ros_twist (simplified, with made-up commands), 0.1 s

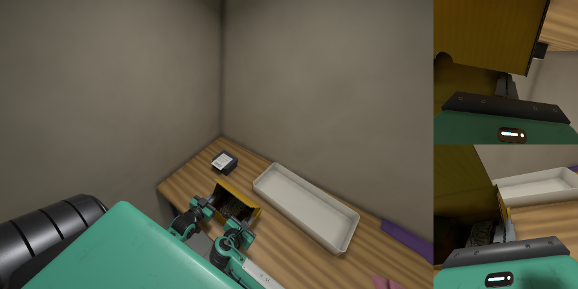R 457 83 137, 90 -15 -41, -17 -99 -2, 2. L 480 269 133, 98 -10 -18, 10 100 -2, 3. Base. Camera 123 45 843, 63 38 -68, 52 -85 0

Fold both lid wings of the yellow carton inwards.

right_twist: {linear: {x: 0.000, y: 0.000, z: 0.000}, angular: {x: 0.00, y: 0.00, z: 0.00}}
right_gripper: {position: 0.025}
left_twist: {linear: {x: 0.000, y: 0.000, z: 0.000}, angular: {x: 0.00, y: 0.00, z: 0.00}}
left_gripper: {position: 0.000}
cmd_vel: {linear: {x: 0.000, y: 0.000}, angular: {z: 0.00}}
